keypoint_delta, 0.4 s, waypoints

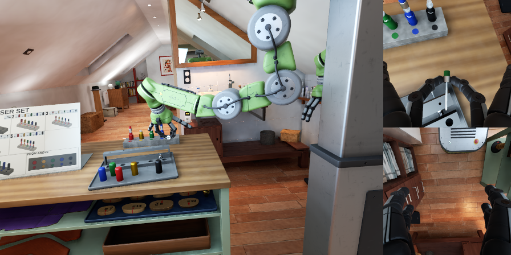R 577 242 957, 0 100 0, -100 0 -3, 126, tips 18 -74 147, 18 74 147, -18 74 147, -18 -74 147. L -122 270 957, 17 84 51, 97 -5 -23, 126, tips 18 101 130, 18 -101 130, -18 -14 148, -18 13 147. Base. Camera 369, -2 25 97, 100 7 0

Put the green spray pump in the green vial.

R500500500500500500500500500 L516538562531489430580493536t500499500i500500500m500513495r500488496 B500500500
